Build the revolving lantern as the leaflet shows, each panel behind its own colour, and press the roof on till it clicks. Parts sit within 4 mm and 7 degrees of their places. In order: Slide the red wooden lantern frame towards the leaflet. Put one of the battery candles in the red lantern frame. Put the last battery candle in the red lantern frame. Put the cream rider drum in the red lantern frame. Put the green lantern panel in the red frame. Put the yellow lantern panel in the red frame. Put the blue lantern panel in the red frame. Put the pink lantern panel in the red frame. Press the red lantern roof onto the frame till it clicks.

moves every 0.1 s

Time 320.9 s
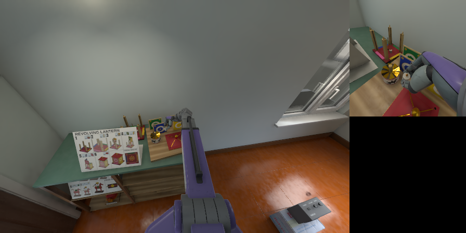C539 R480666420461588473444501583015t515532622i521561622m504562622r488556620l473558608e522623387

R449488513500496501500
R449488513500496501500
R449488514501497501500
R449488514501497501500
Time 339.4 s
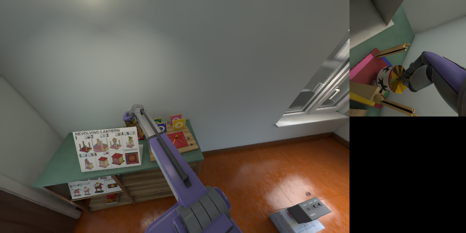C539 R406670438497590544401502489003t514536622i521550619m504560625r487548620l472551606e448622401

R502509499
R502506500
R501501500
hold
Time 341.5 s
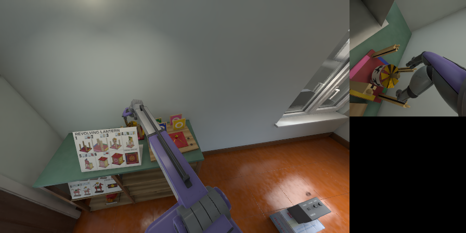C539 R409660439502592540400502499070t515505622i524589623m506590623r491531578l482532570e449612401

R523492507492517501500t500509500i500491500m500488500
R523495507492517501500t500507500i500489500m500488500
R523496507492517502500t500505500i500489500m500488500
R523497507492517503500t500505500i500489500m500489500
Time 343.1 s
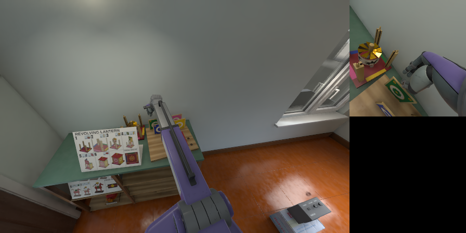C539 R447658450493600495446500584012t515533621i524560622m506560623r491531578l482532570e478609408

R523508505497516507500r500500501
R521511504497515506500r500500499
R514512503498512505500r500500499
R507510501499508503500
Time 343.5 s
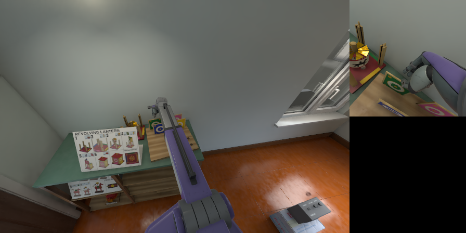C539 R455663452482598493465500594014t515533622i524562623m506562623r491531578l481532571e485614407

R503507500500504501500
R502503499
hold
hold
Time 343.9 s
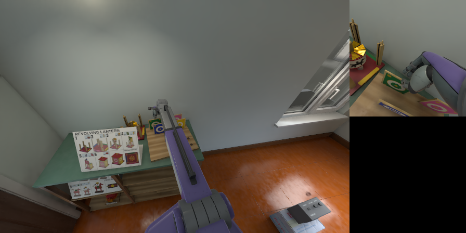C539 R456665452481598493469500595014t515533622i524562623m506562623r491531578l481532571e485617406

R501499500500501501500
hold
R501499499500500500500
R500499499
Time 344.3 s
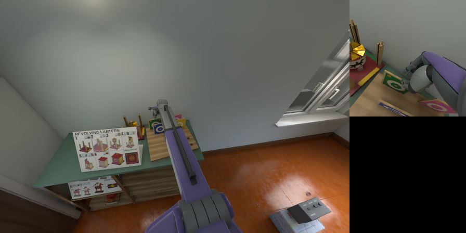C539 R456665452480598493469500595014t515533622i524562623m506562623r491531578l481532571e485617406

R500501499
R500507499
R500513499
R500516499
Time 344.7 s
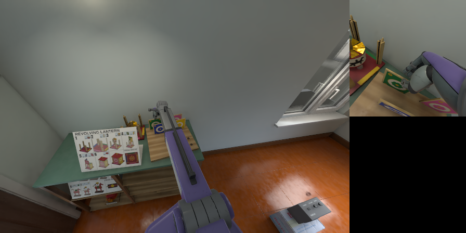C539 R456669452480598493469500595014t515533622i524562623m506562623r491531578l481532571e485619406

R500515499
R501513499
R501512499
R501507499
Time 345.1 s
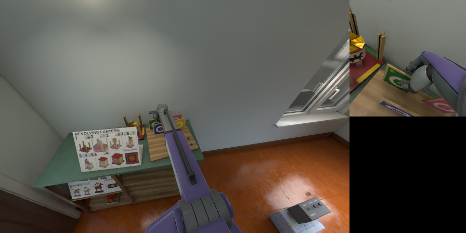C539 R456675452480598493469500595014t515533622i524562623m506562623r491531578l481532571e485625406

hold
hold
Rt500501500i500498499m500499500
Rt500505500i500495499m500495500
Ri500497499
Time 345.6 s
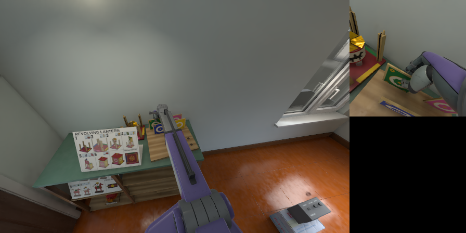C539 R456675452480598493469500595011t515534622i524560622m506561623r491531578l481532571e485625406

Ri500499500m500495500
Rt500504500i500499500m500495500
Ri500496499m500495500
Rt500504500m500495500
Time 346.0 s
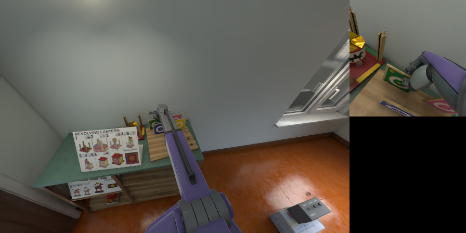C539 R456675452480598493469500595003t515538622i524557622m506555623r491531578l481532571e485625406

Rt500499500i500496499m500500499
Rt500502499i499500500m500498499
Rt500506498i499499500m500496498r500499497l501500498
R500497499m500496499r500499496l502500497
R501489499r500499496l502499496
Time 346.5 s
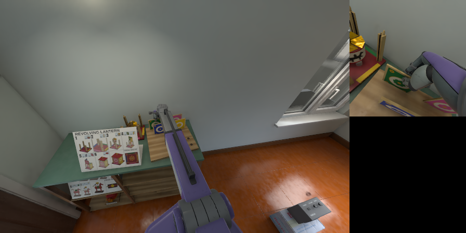C539 R456675452480598493469500595001t515539622i523555621m507554623r491531577l482532569e485625406

R501479500r500499496l502499496
R501475500r500499496
R500477499t501505498r500499496l501500498
R500485499
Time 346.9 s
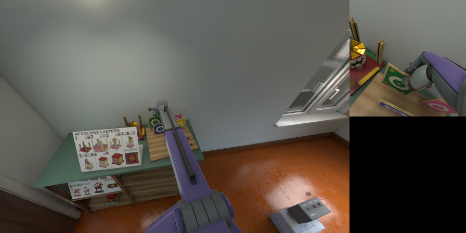C539 R456666452480598494469500595001t515539622i523555621m507554623r492530573l483531565e485617406

hold
Ri500498499r500500497l501500499
hold
R501497500
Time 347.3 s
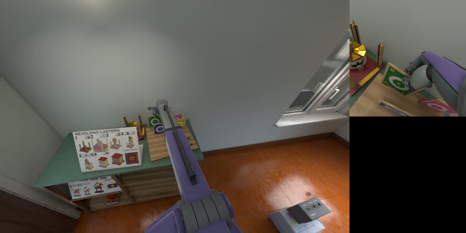C539 R455665452480598493469500595001t516539622i523555621m507554623r492529571l483531563e485616406

R500486500
R497474500
R490464500
R483459501501500500500
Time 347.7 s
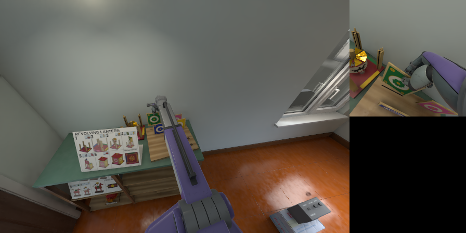C539 R453655452480598494469500595001t516539622i523555621m507554623r492529571l483531563e483608406

R475459501501501500500
R469463502
R463467503500501500500
R460470504501501500500
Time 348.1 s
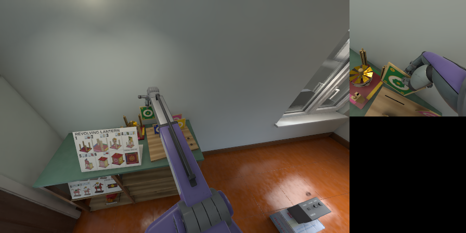C539 R440639453480598495471499596001t516539622i523555621m507554623r492529571l483531563e471594408

R457474504
R456476504501501501500
R456478504
R456479504501501501500
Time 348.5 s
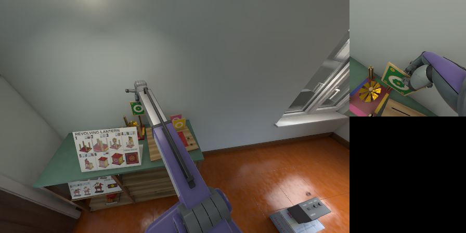C539 R421629455480598496472499596001t516539622i523555621m507554623r492529571l483531563e454586410

R458484504
R461491503501501500500
R473500502
R486507501501501501500
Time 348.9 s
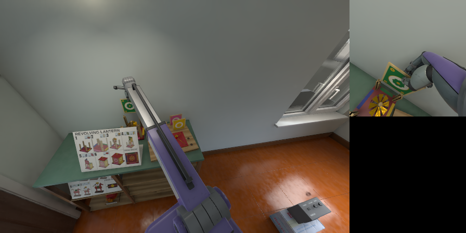C539 R405625457481598497473498596001t516539622i523555621m507554623r492529571l483531563e439582412

R495507499
R499504499
hold
hold
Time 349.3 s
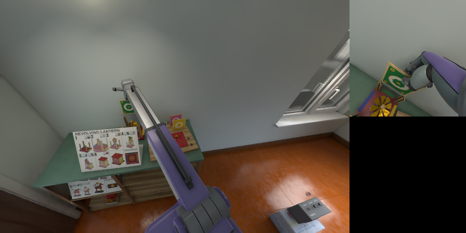C539 R403628457480598497474497596001t516539622i523555621m507554623r492529571l483531563e437585411

R501499500
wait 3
R502503499500500498500
R502508499500500497500
R501511499500500498500
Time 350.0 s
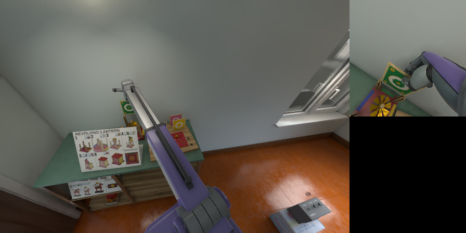C539 R403630457482598497474498596001t516539622i523555621m507554623r492529571l483531563e437586411

R501511499500500499500
R501511499
R501510499
R501505499
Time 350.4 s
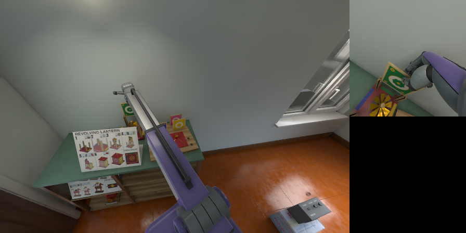C539 R403635457483598497474498596001t516539622i523555621m507554623r492529571l483531563e436590411

hold
hold
R501510500
R501523500
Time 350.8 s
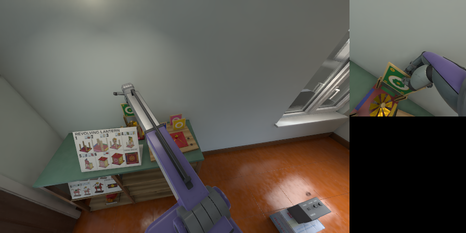C539 R403637457483598497474498596001t516539622i523555621m507554623r492529571l483531563e436592411

R501533500
R502538500
R502542499
R501544499t499504499i500498500
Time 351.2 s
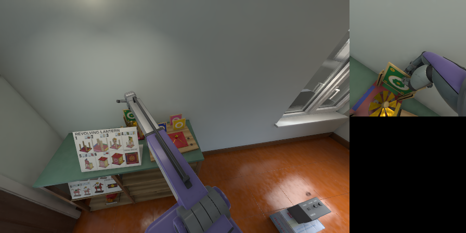C539 R403654457483598497474498596001t516539622i523555621m507554623r492529571l483531563e436607411

R501539499
R501532500
R502524500
R501516499
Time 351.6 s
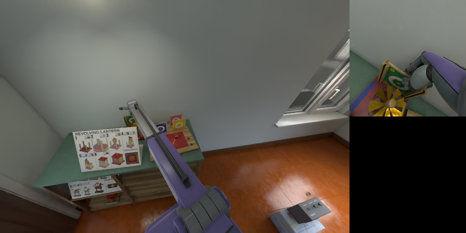C539 R403669457483598497474498596001t515538622i524555621m507554623r492529571l483531563e436620411

R501507499
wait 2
Rt500503499i500499500m500499499r500500499
Rt499500500i500499500m500499500r501500500l501500500
Rt500499500i500501500m500501500r499500500l499500500
Rt500499500r499500500l499500500
Rt500499500i500502501m500502500l500500501
Rt500499500l501500500
Rt500495500i500505501m500505500l501500501
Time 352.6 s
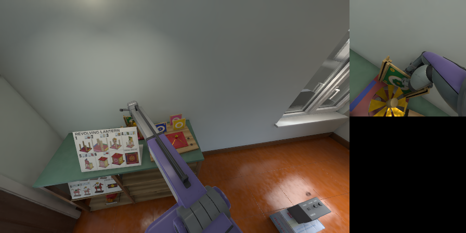C539 R403671457483598497474498596005t515537623i524557622m507556623r491529571l482530563e436622411

Ri500505501m500507500r500501503l500501502
Rt500497500l500500504
Rr500501504l500500504
Rm500501499r500501503l501500504
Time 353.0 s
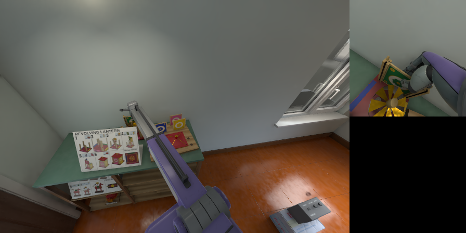C539 R403671457483598497474498596015t515533623i524562623m507563623r491530575l482530566e436622411

Rr500501503
Rl500501502
Rl500501502
Rr500500501
Rl500501502
hold
R501494500
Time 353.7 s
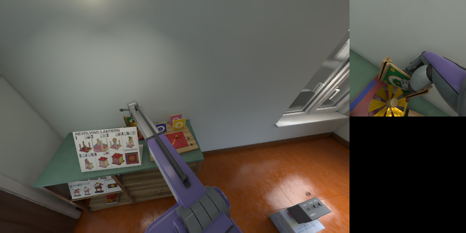C539 R403671457483598497474498596015t515533623i524562623m507563622r491531578l482532570e436622411

R501485500
R506476498501499499500
R514469496501499497500
R525471493501500494500
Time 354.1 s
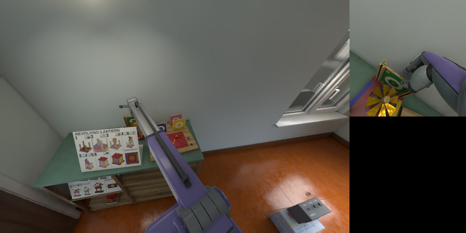C539 R407660456486599499473498596015t515533623i524562623m507563622r491531579l482532570e438614410

R538481490502500492500
R546491488502499492500
R550498487502499491500
R550502488502500491500
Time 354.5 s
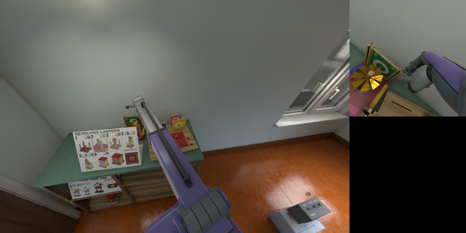C539 R427657451498600502472498596015t515533623i524562623m507563622r491531579l482532570e450609404

R550504489501500491500
R551504490501499490500
R551504491502499490500
R550504493502500491500
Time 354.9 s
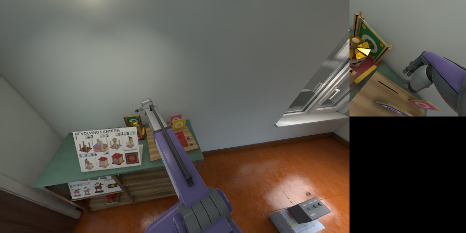C539 R449659448512599505471498596015t515533623i524562623m507563622r491531578l482532570e464610398

R550504494502500491500
R551504496502500491500
R551504497502499491500
R551504499502499490500
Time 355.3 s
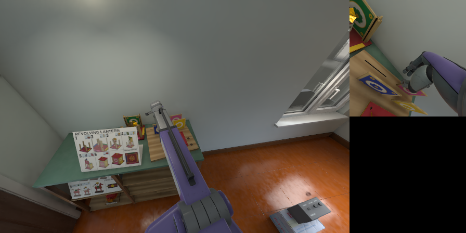C539 R471661447524597509470499595015t515533623i524562623m507563622r491531578l482532570e478613394

R550504501502500490500
R550504502502500491500
R550505503502500491500
R548505505503500491500
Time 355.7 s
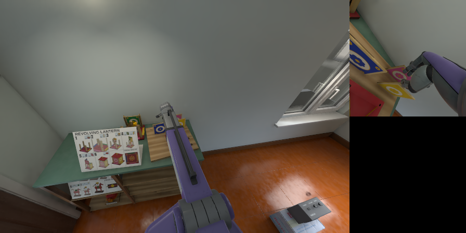C539 R493664449537592512469500595015t515533623i524562623m507563622r491531578l482532570e492616393

R547504505503500491500
R540503505502500493500
R528502503501500495500
R516501502501500496500
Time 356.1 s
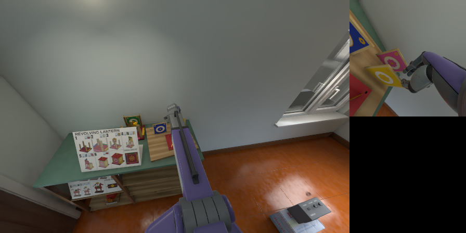C539 R508665451545588515469500595015t515533623i524562623m507563622r491531578l482532570e502618394

R508500500
R504500500
hold
hold
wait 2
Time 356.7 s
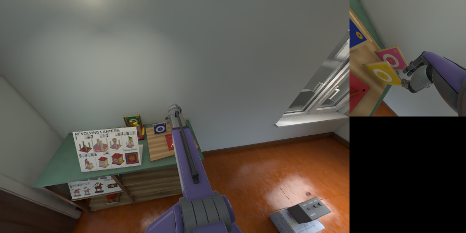C539 R510665452546587515469500595015t515533623i524562623m507563622r491531578l482532570e503619394

R500507499
R500514499
R499516500
R499515500
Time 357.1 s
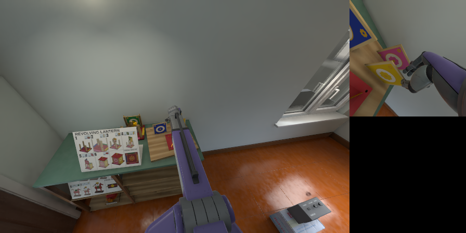C539 R510670452546587515469500595015t515533623i524562623m507563622r491531579l482532570e503623394

R500513499
R501511499
R501507499
hold
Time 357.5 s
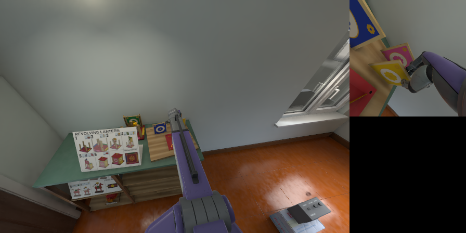C539 R510675452546587515469500595015t515533623i524562623m507563622r491531578l482532570e503627394

hold
Rt500503499i500498499m500499500
Rt500506500i500495499m500496501
Ri500497499m500496500
Rt500505500i500499500m500495500
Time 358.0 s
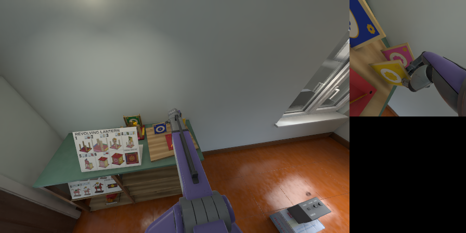C539 R510675451546587515469500595007t515537622i524558622m507560623r491531578l482532570e503627394

Rt500505500i500499500m500494500
Rt500505499i500496499
Rt500501500i500495499
Rt500500499i500495498m499500499
